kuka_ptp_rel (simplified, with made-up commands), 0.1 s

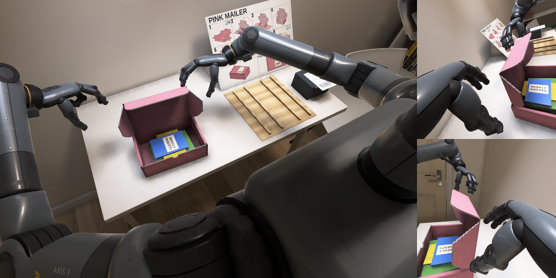R joints 42 47 -38 95 109 -50 -17, 585 -24 971, -23 58 -78, 60 72 36, 76, tips 16 1 124, 28 92 125, 6 93 125, -17 93 121. L joints 33 54 -6 84 99 -84 -34, 604 303 1003, -11 -32 -94, -59 78 -20, 76, tips 17 0 124, 28 -92 125, 6 -93 124, -13 -41 66. Torso joints 660. Base. Camera 42 225 1501, 52 -28 -81, -48 -88 0

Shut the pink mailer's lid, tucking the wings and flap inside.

R: PTP_REL {A1 0.04, A2 -0.07, A3 -0.08, A4 -0.02, A5 -0.10, A6 0.05, A7 0.07}
R: GRIP(76.1)
L: PTP_REL {A1 2.48, A2 -2.11, A3 -0.78, A4 -5.01, A5 1.63, A6 -2.40, A7 -2.11}
L: GRIP(75.3)
